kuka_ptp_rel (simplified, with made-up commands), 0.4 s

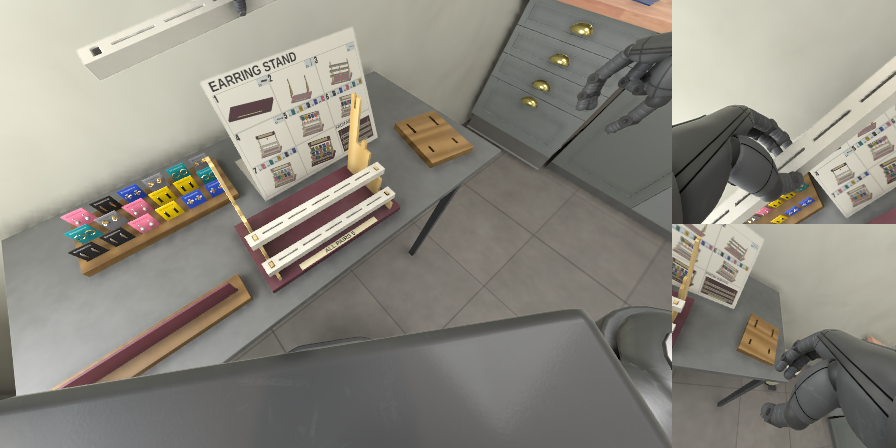R joints 74 105 -41 126 98 -80 26, 359 -401 1094, 0 0 -100, 100 0 0, 36, tips 13 15 104, 20 63 105, 5 63 105, -9 34 56, -18 32 50. L joints 156 15 -124 98 106 -76 98, 497 54 1192, 16 -4 -99, -87 -48 -12, 21, tips 13 -22 104, 20 -56 105, 4 -56 105, -8 -34 49, -17 -32 45. Torso joints 644. Base. Camera 119 -12 1299, 51 -7 -86, -14 -99 0

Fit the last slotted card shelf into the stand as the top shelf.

R: PTP_REL {A1 0.02, A2 -0.07, A3 0.13, A4 0.00, A5 0.02, A6 -0.15, A7 0.05}
R: GRIP(36.0)
L: PTP_REL {A1 -5.62, A2 -6.40, A3 -0.52, A4 5.43, A5 -1.20, A6 3.63, A7 9.69}
L: GRIP(6.5)
